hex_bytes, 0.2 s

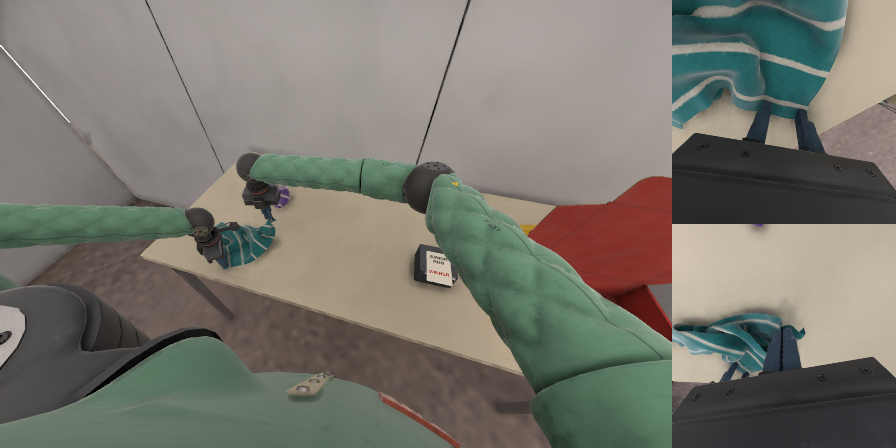R -249 606 566, 1 100 0, 100 -1 1, 1. L -404 704 434, 0 100 0, 39 0 -92, 34. Base. Head 17 49. Camera 717, 0 76 65, 100 0 0

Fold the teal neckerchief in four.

800800800800800800F9D8027FE802800800800B5A800800800800800
